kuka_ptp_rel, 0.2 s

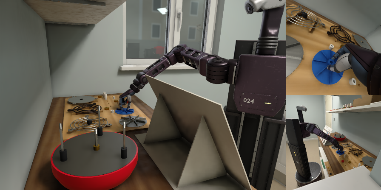R joints 70 137 -110 99 95 -17 28, 95 -632 28, 18 9 -98, 46 -89 0, 9, tips 13 24 105, 13 55 106, 5 37 62, -9 34 56, -18 33 50. Torso joints 633. Base. Camera 924 -52 375, -84 -47 -25, -49 87 2

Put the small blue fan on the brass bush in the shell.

PTP_REL {A1 -1.58, A2 1.26, A3 3.40, A4 1.28, A5 1.24, A6 -2.19, A7 -0.17}
GRIP(0.0)
SET_thumb({thumb_x 0.3, thumb_y 5.5, thumb_z -1.9})
SET_index({index_x 1.2, index_y -8.3, index_z -2.2})
SET_middle({middle_x 0.0, middle_y -0.3, middle_z -1.6})
SET_ring({ring_x 0.1, ring_y 0.3, ring_z -1.5})
